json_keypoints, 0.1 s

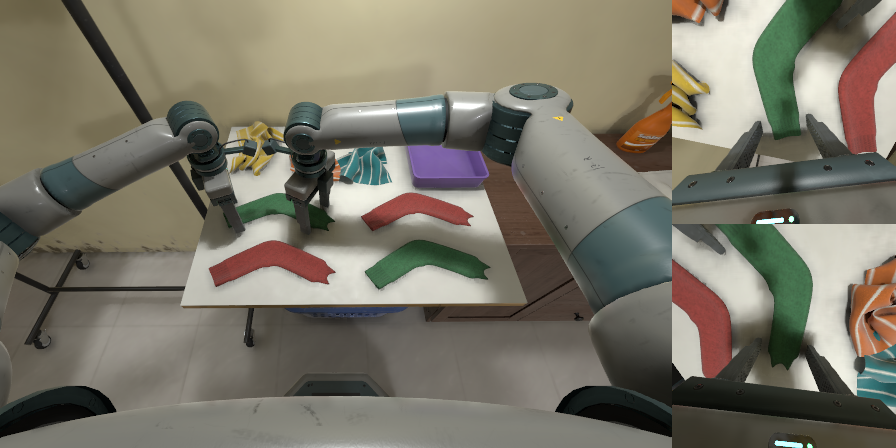R 552 52 846, 0 0 -100, 88 -47 0, 82. L 557 251 846, 0 0 -100, -93 -38 0, 81. Base. Head 0 56. Camera 127 2 1443, 56 0 -83, 0 -100 0
{"right": {"points": [553.0, 52.4, 966.3, 507.4, 75.8, 846.4, 597.6, 27.9, 846.3]}, "left": {"points": [557.4, 251.5, 966.3, 510.6, 231.9, 846.4, 604.0, 270.2, 846.1]}, "base": [0.0, 0.0, 0.000], "head": [0.000, 0.977]}

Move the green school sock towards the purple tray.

{"right": {"points": [552.7, 52.2, 960.8, 507.2, 75.8, 840.9, 597.5, 27.8, 840.8]}, "left": {"points": [557.1, 251.3, 961.1, 505.9, 230.5, 841.0, 608.6, 272.4, 841.2]}, "base": [0.0, 0.1, 0.000], "head": [0.001, 0.977]}
